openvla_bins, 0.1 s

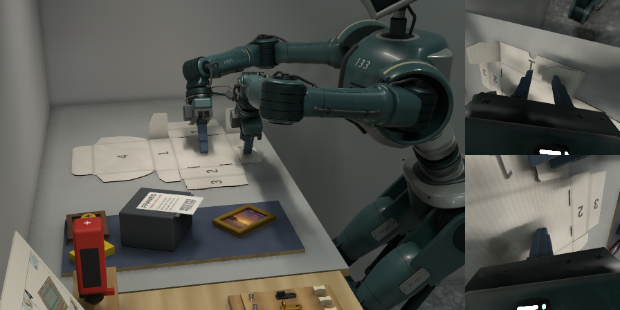R -74 -17 1881, 9 99 -14, 16 -15 -98, 0. L 34 -32 1865, -7 63 77, 15 77 -62, 40. Base. Camera 1505, -1 -93 -38

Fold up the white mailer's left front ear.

128 128 128 128 128 128 0 129 123 122 114 129 126 93 128 128 128
